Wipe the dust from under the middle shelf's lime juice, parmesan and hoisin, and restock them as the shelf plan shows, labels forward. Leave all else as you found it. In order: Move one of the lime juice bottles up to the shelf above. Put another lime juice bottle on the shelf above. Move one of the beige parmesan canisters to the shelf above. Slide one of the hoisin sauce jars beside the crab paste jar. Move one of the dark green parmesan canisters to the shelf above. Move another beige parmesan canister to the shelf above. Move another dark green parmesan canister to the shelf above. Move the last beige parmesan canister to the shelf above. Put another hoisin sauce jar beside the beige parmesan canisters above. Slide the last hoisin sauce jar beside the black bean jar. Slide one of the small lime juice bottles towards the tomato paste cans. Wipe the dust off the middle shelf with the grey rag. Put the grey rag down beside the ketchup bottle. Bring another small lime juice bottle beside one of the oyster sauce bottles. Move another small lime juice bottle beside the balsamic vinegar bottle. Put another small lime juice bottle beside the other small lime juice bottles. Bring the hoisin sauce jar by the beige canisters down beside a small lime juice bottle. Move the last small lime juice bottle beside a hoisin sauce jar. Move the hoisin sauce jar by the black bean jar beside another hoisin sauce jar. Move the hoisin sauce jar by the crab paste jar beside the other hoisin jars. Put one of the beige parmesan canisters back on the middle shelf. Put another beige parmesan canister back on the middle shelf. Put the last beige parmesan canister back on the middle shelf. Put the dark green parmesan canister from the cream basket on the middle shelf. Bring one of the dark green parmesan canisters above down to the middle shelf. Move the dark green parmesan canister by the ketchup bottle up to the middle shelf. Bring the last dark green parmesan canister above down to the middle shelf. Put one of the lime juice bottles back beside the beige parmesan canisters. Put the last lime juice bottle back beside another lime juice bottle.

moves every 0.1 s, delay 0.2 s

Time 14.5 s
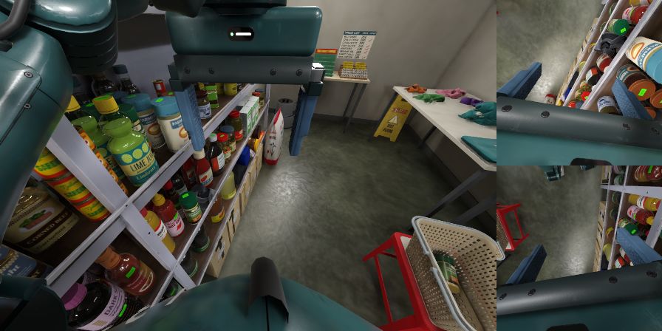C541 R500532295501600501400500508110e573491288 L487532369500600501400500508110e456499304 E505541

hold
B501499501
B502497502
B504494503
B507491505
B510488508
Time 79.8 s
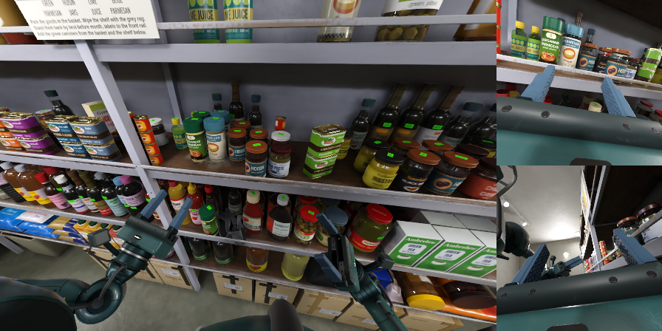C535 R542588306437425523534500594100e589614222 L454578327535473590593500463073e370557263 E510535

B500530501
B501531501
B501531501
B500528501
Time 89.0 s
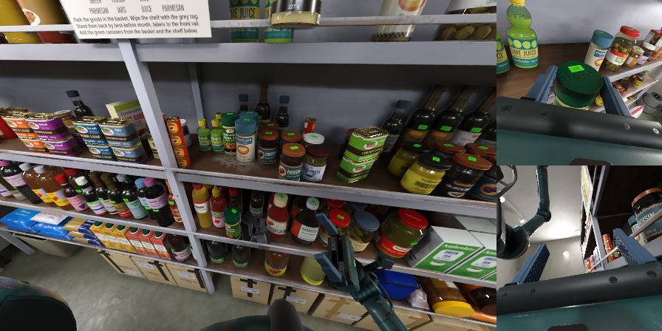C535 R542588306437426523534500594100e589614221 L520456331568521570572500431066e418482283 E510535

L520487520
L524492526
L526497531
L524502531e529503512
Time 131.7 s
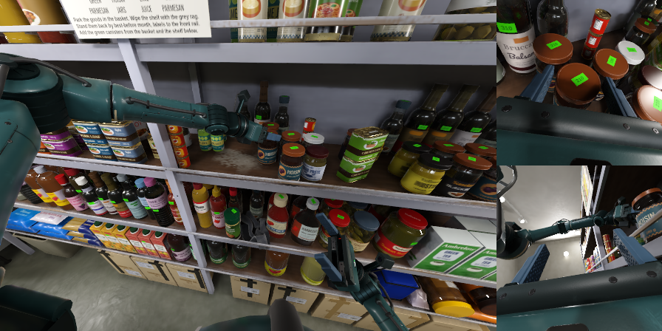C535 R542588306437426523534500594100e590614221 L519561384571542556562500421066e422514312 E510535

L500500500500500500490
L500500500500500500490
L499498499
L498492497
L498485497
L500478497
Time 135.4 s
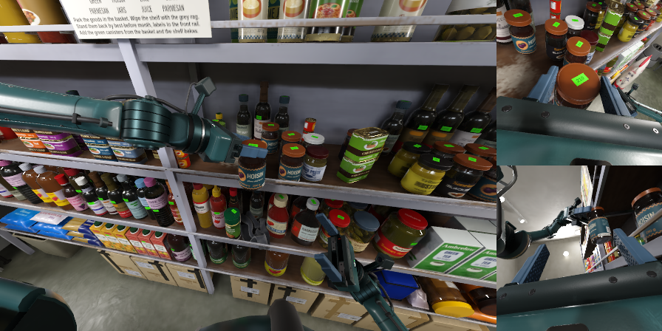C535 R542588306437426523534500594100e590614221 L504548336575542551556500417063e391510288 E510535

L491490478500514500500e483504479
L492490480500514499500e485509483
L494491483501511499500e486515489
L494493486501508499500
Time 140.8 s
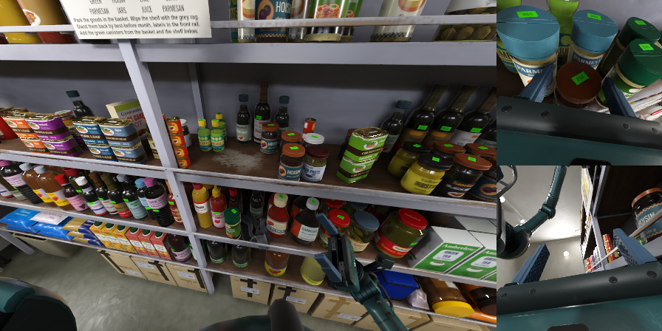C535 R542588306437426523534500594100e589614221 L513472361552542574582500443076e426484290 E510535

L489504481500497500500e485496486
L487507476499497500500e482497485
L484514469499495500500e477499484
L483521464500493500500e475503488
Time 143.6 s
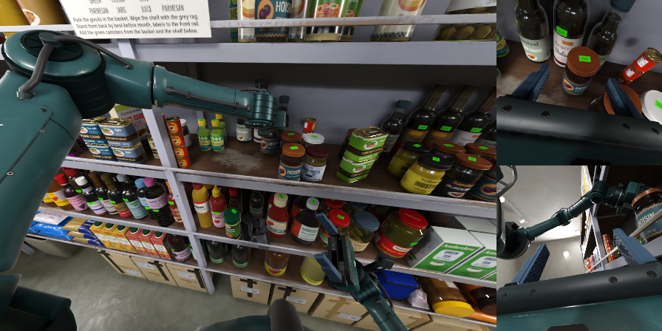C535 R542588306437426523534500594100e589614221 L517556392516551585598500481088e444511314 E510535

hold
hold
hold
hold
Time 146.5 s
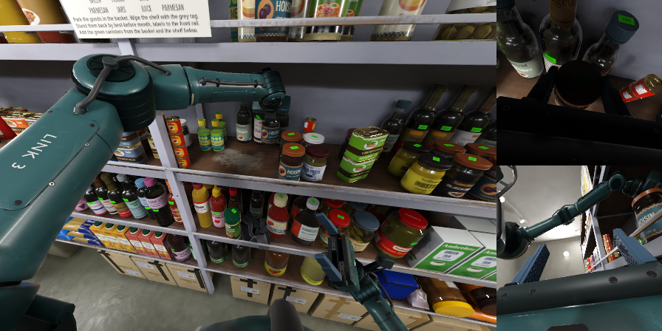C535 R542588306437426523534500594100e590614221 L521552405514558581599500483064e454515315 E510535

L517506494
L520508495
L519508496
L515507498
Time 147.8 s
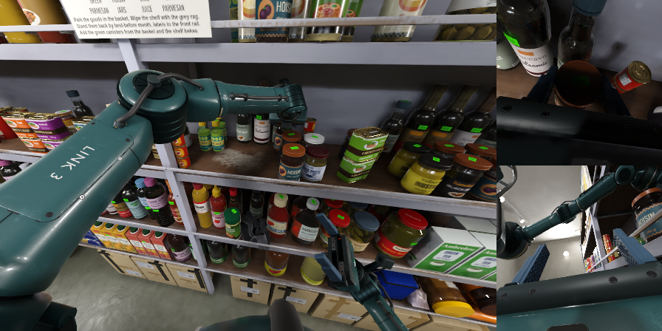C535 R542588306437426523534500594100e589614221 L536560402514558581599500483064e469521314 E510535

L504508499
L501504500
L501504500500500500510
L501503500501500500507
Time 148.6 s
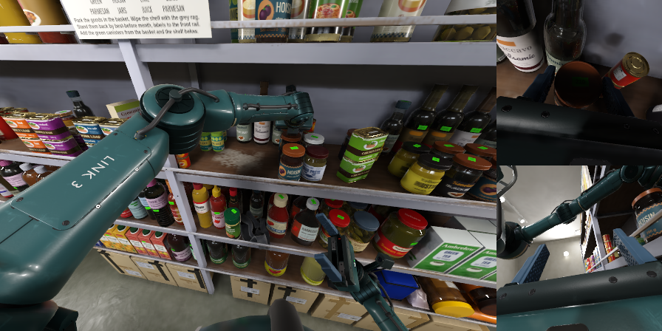C535 R542588306437426523534500594100e590614222 L540563402514558580599500483071e472524314 E510535

L501497501501499500500
L501491502502499500500
L500485502502498500500
L498483502502497499500
L494485501502497499500
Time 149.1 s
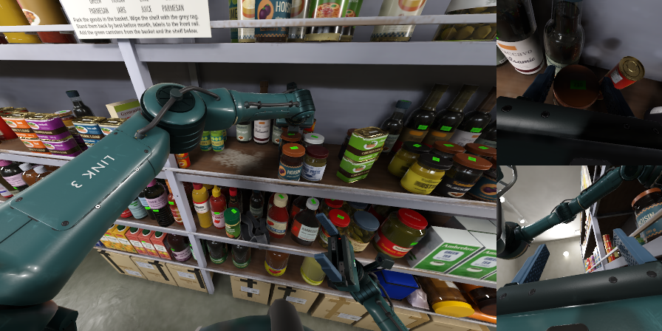C535 R542588306437426523534500594100e589614221 L540559403512557581599500485071e473523313 E510535

L488487501502496500500
L477489500501494500500
L466492498501492500493e476481501
L455496496501491500500e467478501
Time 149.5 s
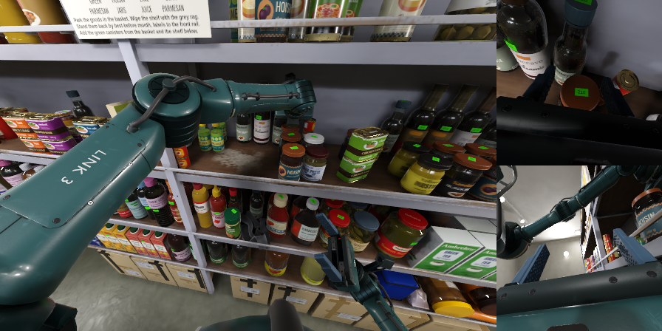C535 R542588306437426523534500594100e589614221 L532553403506554584600500493071e469519313 E510535

L449500494500491500488e461481501
L446502494500491500500e459485500
L444504494499491500493e460488498
L444504494499492500500e461489496
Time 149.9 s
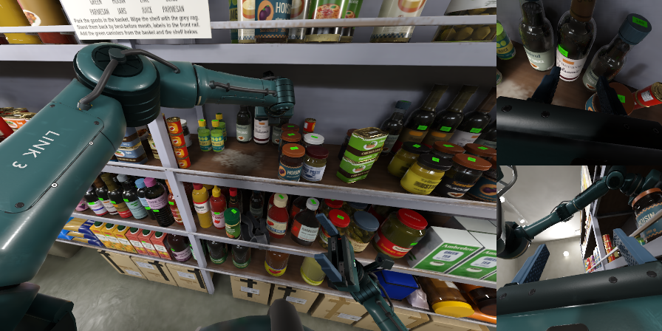C535 R542588306437426523534500594100e590614221 L513553401496553585600500505057e453510314 E510535

L445504495499492500495
L445505498498491500500
L448506500498491500500
L457506503499493500500e473508499
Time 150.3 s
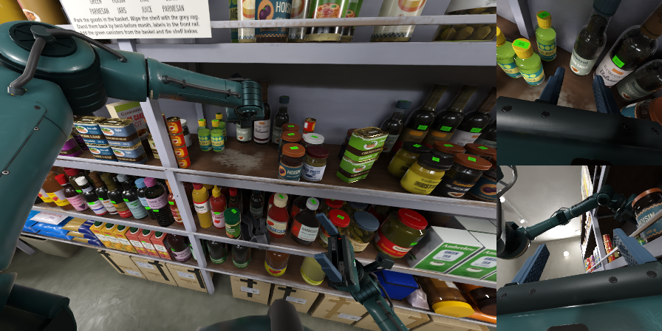C535 R542588306437426523534500594100e590614222 L488554399486554583598499517044e436507312 E510535

L469505505499494500500e480511501
L483504503
L495501501
hold
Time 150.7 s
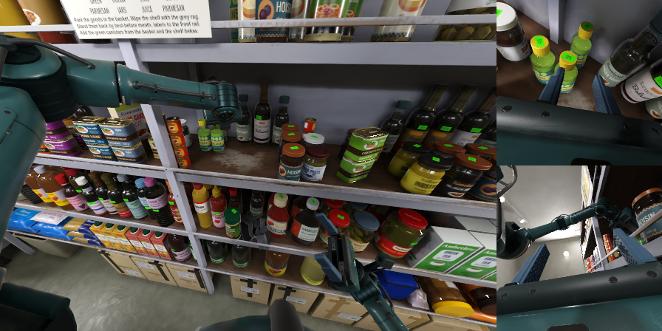C535 R542588306437426523534500594100e590614221 L474557400479556580597499526044e427510311 E510535

hold
L495501504499499501500
L489501508499497501500
L487503511499497500500
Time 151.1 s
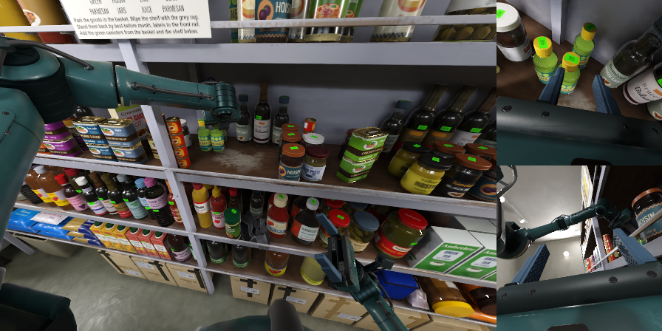C535 R542588306437426523534500594100e589614221 L473557400478556580596500526044e427510312 E510535

L489504512499498500500
L492505512499498500500
L495504511500498500500
L497503506500499500500
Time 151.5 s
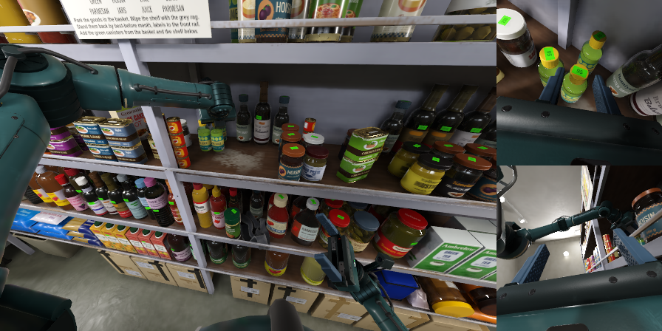C535 R542588306437426523534500594100e590614221 L468558405475557578595501530044e427513313 E510535

L499501502
hold
hold
L500500500500500500460
L500500500500500500460
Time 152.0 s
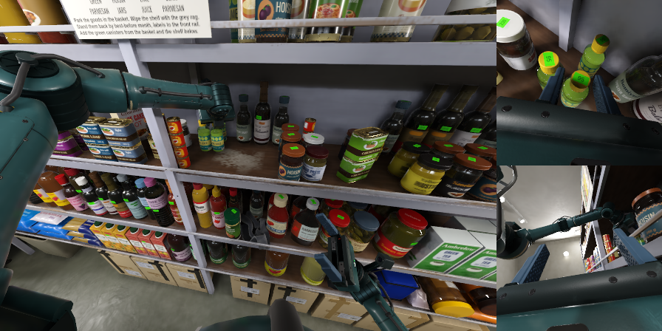C535 R542588306437426523534500594100e589614221 L467559407474557578595501531044e428514314 E510535

L500499500500500500460
hold
hold
hold
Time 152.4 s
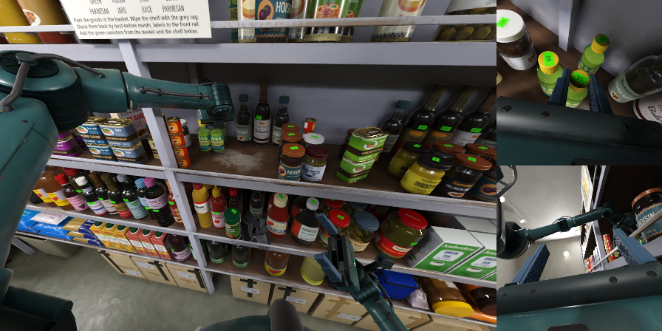C535 R542588306437426523534500594100e589614221 L467559407474557578595501531027e428514313 E510535

L501498500
L503491500
L505483499
L503478499
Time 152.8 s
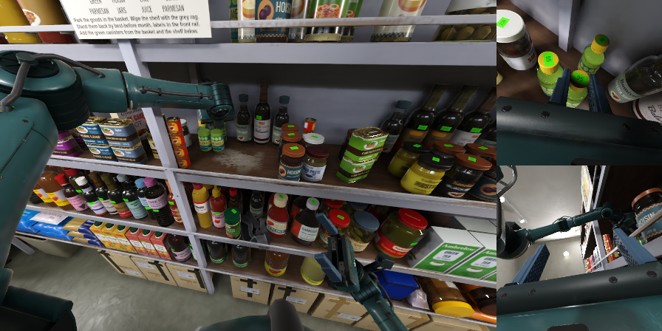C535 R542588306437426523534500594100e590614221 L467559407474558578595501531027e428513313 E510535

L501478499
L500486500
L500495500
hold
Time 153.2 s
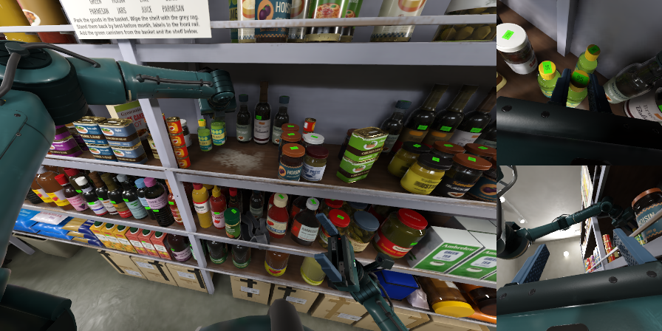C535 R542588306437426523534500594100e590614221 L468550407474557578595500531027e429510312 E510535

hold
L498505495501498500500
L496510489500496500500e497497498
L492512483500494500500e495495496
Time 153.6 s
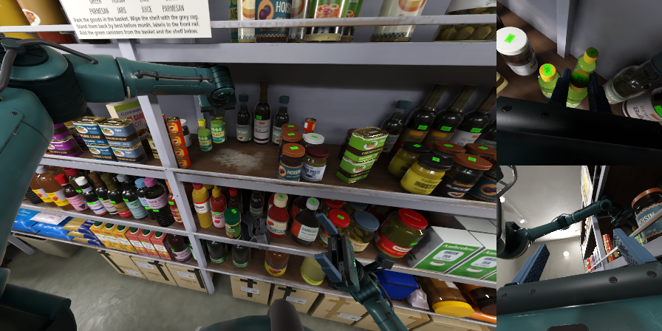C535 R542588306437426523534500594100e589614221 L468550407474557578595500532027e429510312 E510535

L489511480500493500500
L483509480500491500500
L479506483500491500500
L478504487500492500500
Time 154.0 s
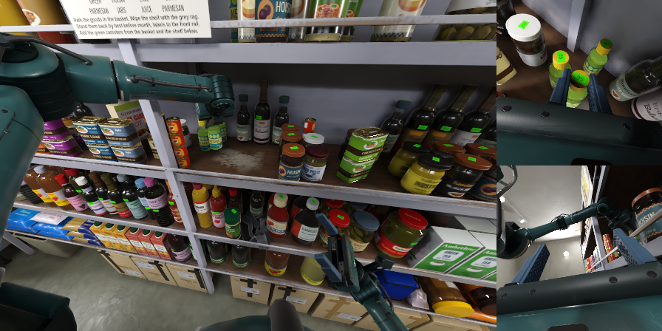C535 R542588306437426523534500594100e589614221 L464555399467557575591500540027e425509311 E510535

L481502491500493500500
L489500496500495500500
L497500499
hold
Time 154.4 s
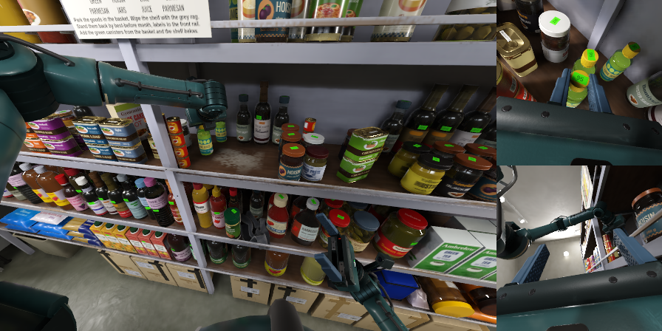C535 R542588306437426523534500594100e590614221 L456556394458557571586500551027e422509309 E510535

hold
L492500498499498500500
L485500497499496500500
L483501497500496500500e488508500
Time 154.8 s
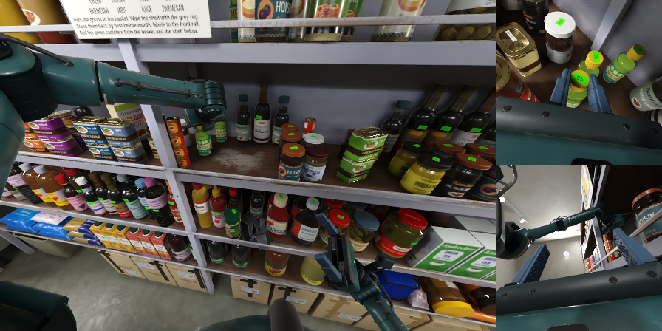C535 R542588306437426523534500594100e590614221 L455556394458557570586500552027e421509309 E510535

L485503498500496500500
L490506500500497500500
L497507500
L500505500
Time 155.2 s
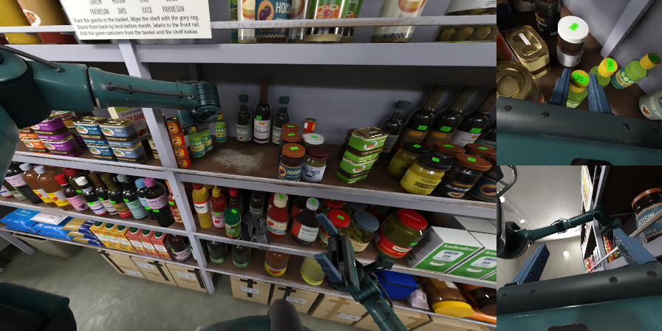C535 R542588306437426523534500594100e590614221 L448558393453558567582500557027e417512309 E510535

L500502500500500500510
hold
hold
hold
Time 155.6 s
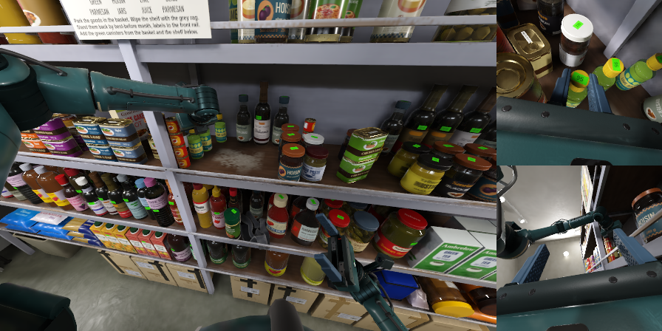C535 R542588306437426523534500594100e589614222 L448559393453558567582501557032e417512309 E510535

hold
hold
L504500495500501500500
L508499488500503500500
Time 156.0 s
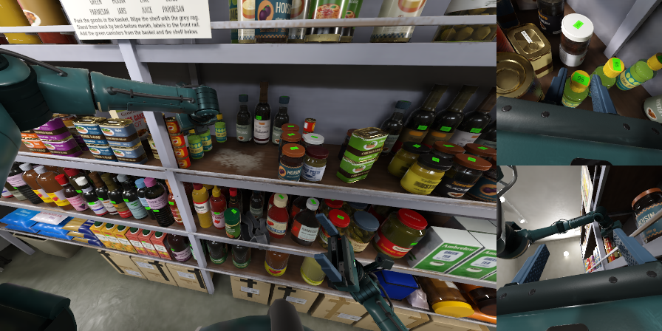C535 R542588306437426523534500594100e589614221 L448560393453558567582501557037e417512309 E510535

L511499482500505499500
L513500477499506499500
L514502473498507500500
L514505470498508499503
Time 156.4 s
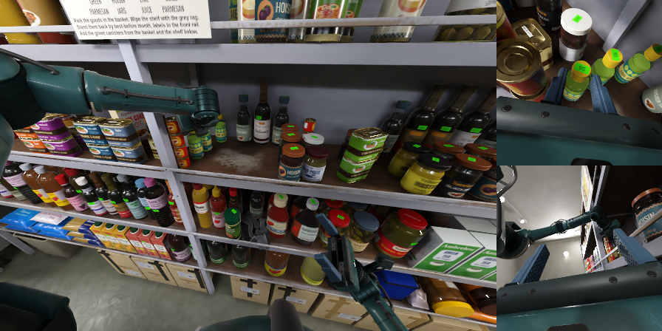C535 R542588306437426523534500594100e589614221 L452559387457558569585500553037e414511307 E510535

L514510463498511499500
L513514457497514499506e480499487
L512518454497514499500
L511521454496514499503
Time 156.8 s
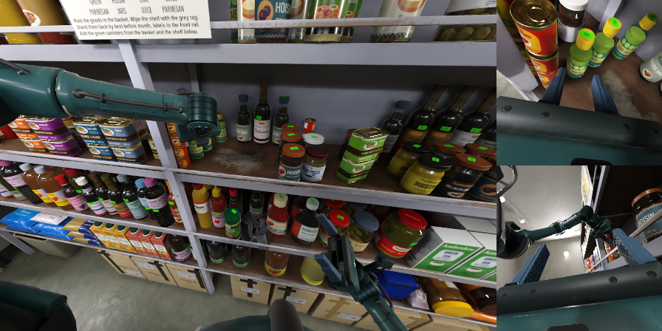C535 R542588306437426523534500594100e589614221 L458563372469560573592500539043e407510303 E510535

L512524457496513499500
L513526462497511499503
L513526470497509500500
L512524479497506500500
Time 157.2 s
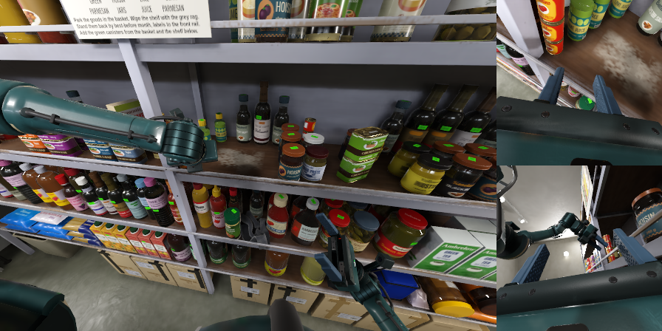C535 R542588306437426523534500594100e590614221 L464572352485564575598500519049e402513301 E510535

L513525486498505500500e512505511
L516527489498504500505
L519533493497504500500
L522539497497504499503
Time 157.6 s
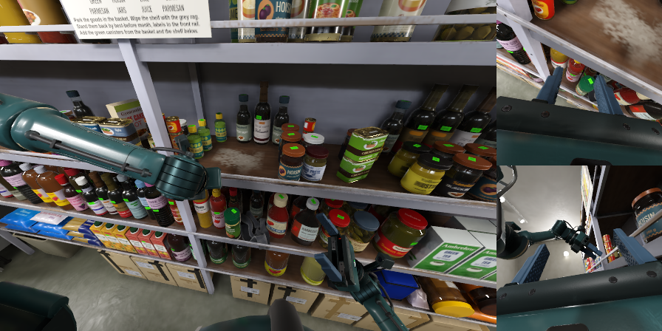C535 R542588306437426523534500594100e590614221 L470583343493566574600500510053e407516306 E510535

L524542501498504499500
L526544504498503500504
L526544507498503500500
L526544509498503499503e531527514
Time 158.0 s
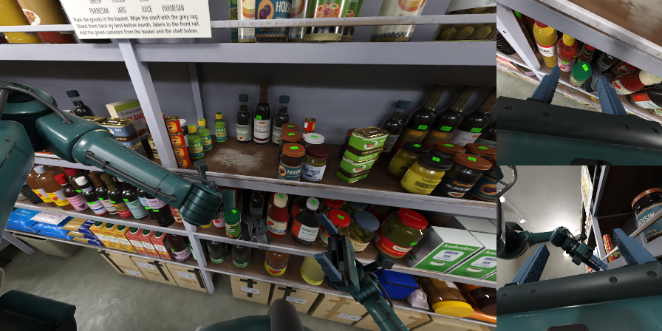C535 R542588306437426523534500594100e590614221 L480600343497569572600500504061e420526315 E510535

L525543511498502499500
L524542512498502500500
Re500501500 L522539513498503500500e516537504
L520537514498503499505e511537501
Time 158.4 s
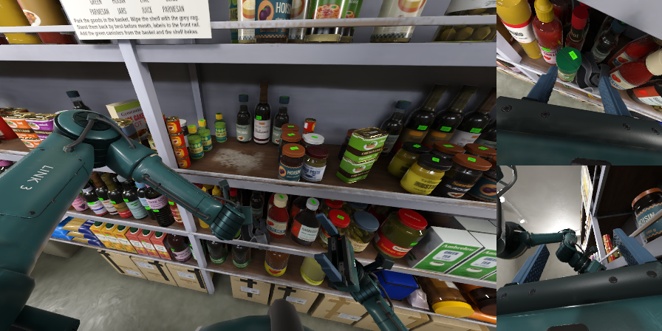C535 R542588306437426523534500594100e589614221 L491620347499571570600500501064e433539320 E510535

L518536515498502499500e515530500
L517534516498502500500e520522500
L514530516498502500500
L510526516
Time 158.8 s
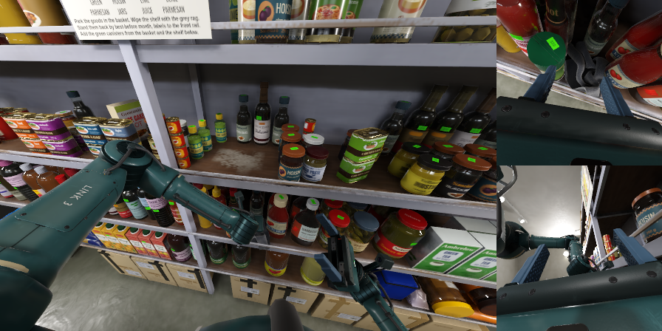C535 R542588306437426523534500594100e590614221 L500637353502574568600500497069e440553321 E510535

L507525516499502500500
L507525516498502500500e503525494
L506522515498502499500
L503518512
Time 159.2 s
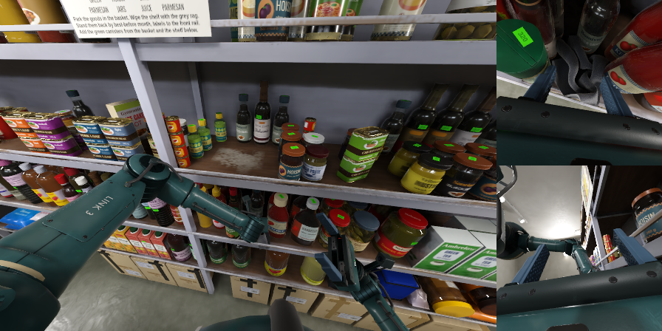C535 R542587306437426523534500594100e590614221 L504649360503575566600501494069e445562319 E510535

L502509507
hold
hold
hold
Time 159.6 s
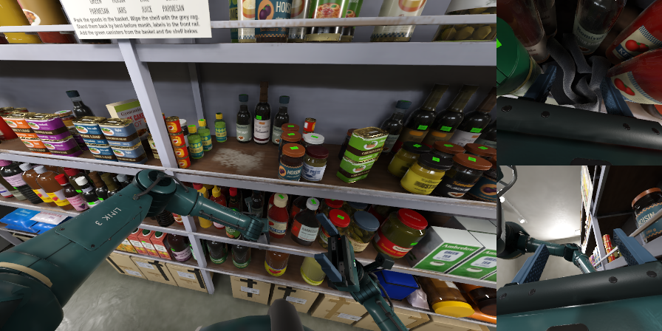C535 R542588306437426523534500594100e589614221 L506656364505576565600500493069e446566318 E510535

L500508501
L500517502499500500500
L500522503
L501522504
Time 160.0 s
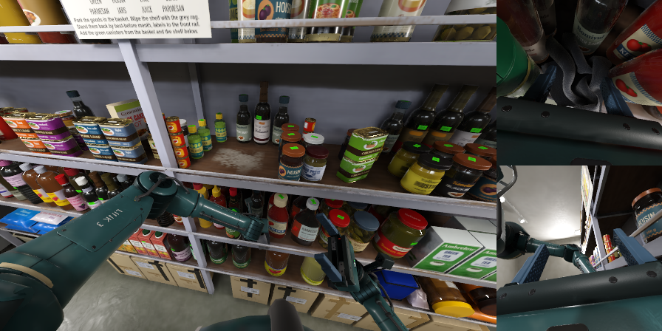C535 R542588306437426523534500594100e589614221 L506659365505576564600500493069e447569317 E510535

L500524503
L500524503
L500521503
L500517502500500501500
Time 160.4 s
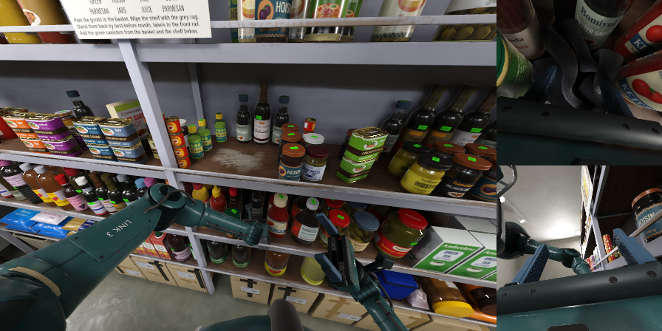C535 R542588306437426523534500594100e589614221 L506670367505577564600500493069e452576314 E510535

L500509501
L500503500
hold
L500502500499500500460
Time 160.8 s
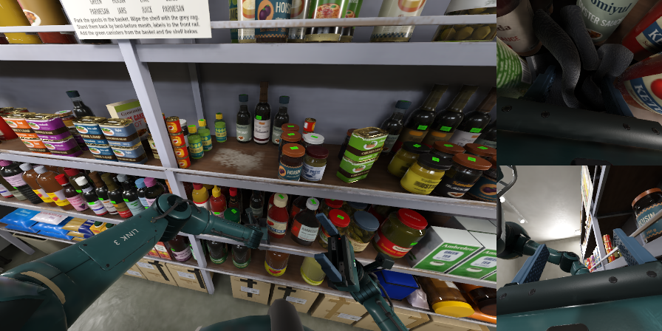C535 R542588306437426523534500594100e589614222 L506674367504577564600500493069e454580312 E510535

L500502500499500500460
L500501500500500500460
L499501500500499501460
L498502500500499501460
L498502500500500501490
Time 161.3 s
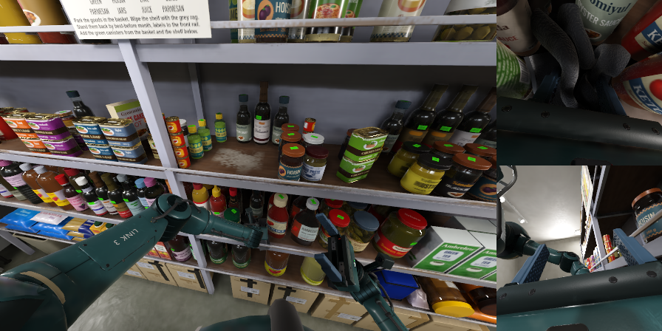C535 R542588306437426523534500594100e589614222 L506674367505577564600500493046e454580312 E510535

L498502500499500501490
L498502500499500500490
L500501499500500500490
L499501499500500501490
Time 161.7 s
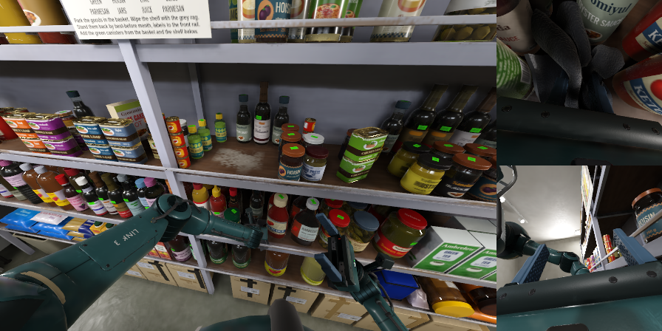C535 R542588306437426523534500594100e589614222 L506674368504577564600500493025e454580312 E510535

L499502499499500501490
L499502500499500500492
L499502500500500500493
L498502500500499501494
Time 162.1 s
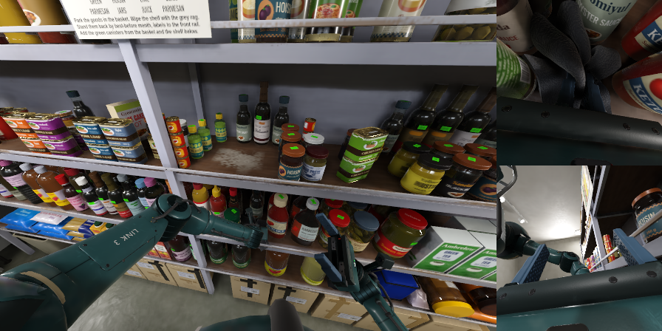C535 R542588306437426523534500594100e589614222 L506674367504577564600500493013e454580312 E510535

L498502500500499501494
L499502500500500500494
hold
hold
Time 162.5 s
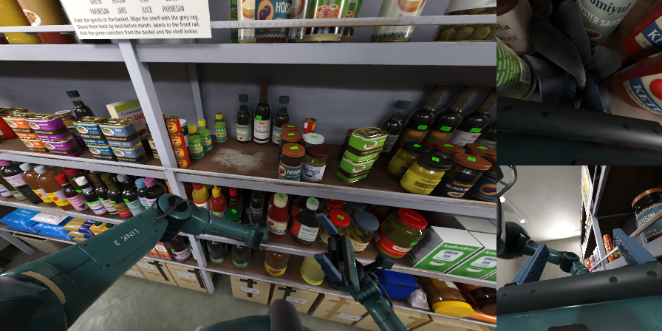C535 R542588306437426523534500594100e589614222 L506674367504576564600500493012e454580312 E510535

L498496493500501500500
L499489485501504500500e482495504
L500482481502506500500e478493505
L501478478502506500500
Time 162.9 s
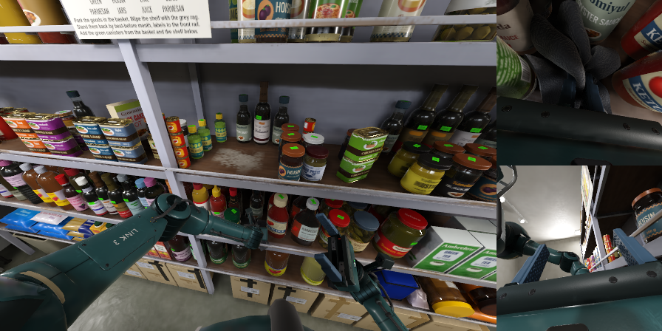C535 R542588306437426523534500594100e589614221 L506673365506576564600500491011e450579313 E510535

L501477476503507500500
L501478475503508500500
L501478475502507499500
L502478475502507499500
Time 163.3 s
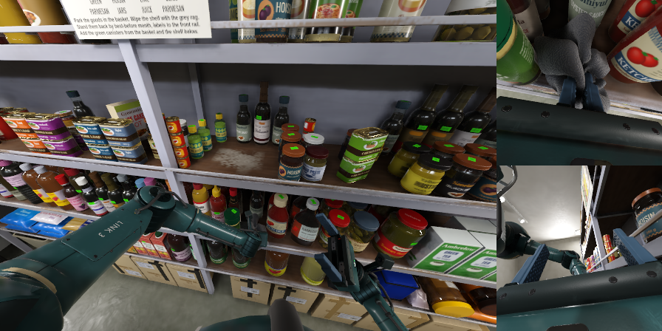C535 R542588306437426523534500594100e589614221 L506663355512574566598500481011e442574315 E510535

L502478475503508500500
L501478476503507500500
L501478476503507499500
L501478476503507499500
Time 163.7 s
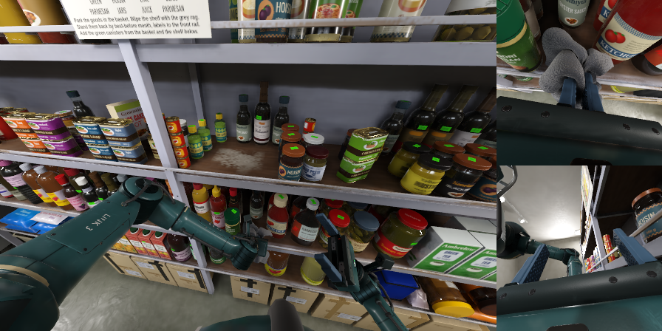C535 R542588306437426523534500594100e589614221 L507653344520571567596500471011e436569317 E510535

L501478475502508499500
L501478475502508499500e495490502
L501478475503507499500e497491502
L501479476503507499500e497491502
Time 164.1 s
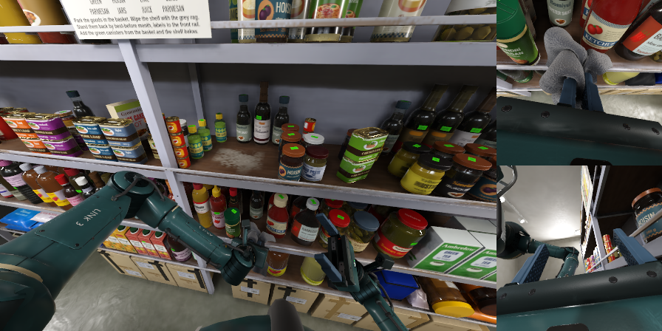C535 R542588306437426523534500594100e589614221 L508643332529568567592500461010e432565317 E510535

L501482480502507499500e498492501
L501486485501505499500e497494501
L500493492501503500500e499498500
hold
